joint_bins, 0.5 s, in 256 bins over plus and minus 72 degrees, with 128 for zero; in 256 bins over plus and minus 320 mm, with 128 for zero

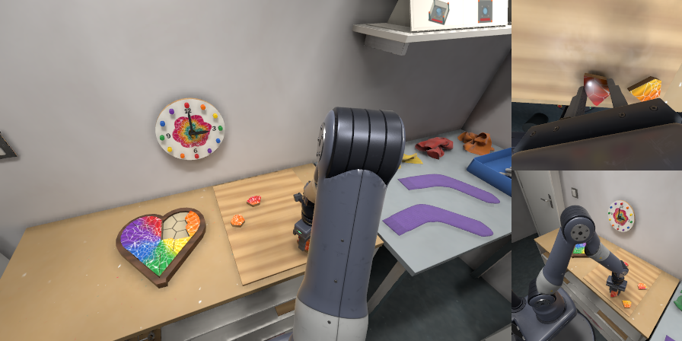R joints 30 36 105 0 40 -51, 389 -189 37, -1 0 -100, 36 -93 0, 41. Torso joints 472. Base. Camera 22 124 710, 73 -26 -63, -34 -94 0

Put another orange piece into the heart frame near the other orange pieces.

128 123 127 128 135 128 71 128 128 128 128
